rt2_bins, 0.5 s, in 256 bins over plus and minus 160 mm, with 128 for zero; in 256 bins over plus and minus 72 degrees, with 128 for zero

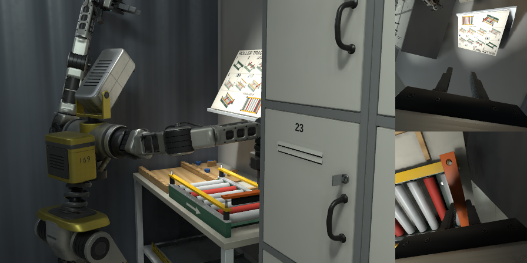R 222 -645 131, 0 0 -100, -41 -91 0, 24. L 312 43 757, 40 -87 -28, 88 45 -13, 41. Camera -964 -1358 551, 76 63 -16, 64 -77 -1

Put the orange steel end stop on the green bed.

0 128 128 121 128 128 128 255 128 128 128 128 128 128 161
